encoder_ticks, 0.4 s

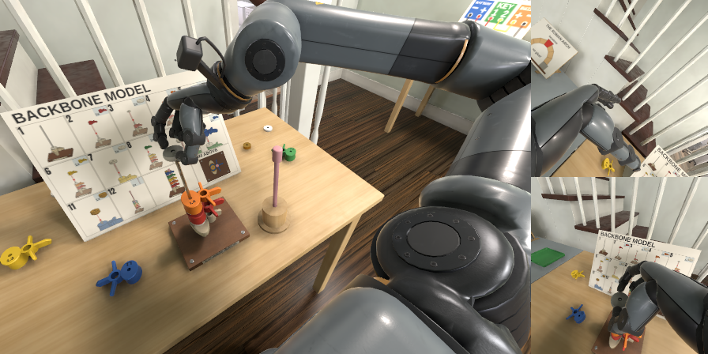R joints 61 101 -40 128 -73 50 -124, 439 -96 1010, -7 53 -84, 100 9 -3, 16, tips 18 23 108, 26 67 109, 6 44 68, -13 41 60. L joints 2 58 61 132 84 -84 94, 432 419 1182, 62 -73 -28, -74 -67 10, 96, tips 17 13 122, 29 -106 123, 6 -107 125, -18 -107 121. Torso joints 494. Base. Head -36 45. Camera 116 -47 1251, 57 -41 -71, -59 -81 0
2740,3192,1592,3500,1222,2617,632,16,18,23,108,26,67,109,6,44,68,-13,41,60,2066,2709,2739,3546,3000,1092,3113,96,17,13,122,29,-106,123,6,-107,125,-18,-107,121,494,0,0,2048,1638,2564

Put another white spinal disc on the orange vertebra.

2699,3199,1572,3527,1181,2566,638,12,18,25,108,26,63,107,6,44,68,-13,41,60,2066,2709,2741,3547,3001,1091,3114,96,17,13,122,29,-106,124,6,-107,125,-18,-107,121,494,0,0,2048,1638,2563
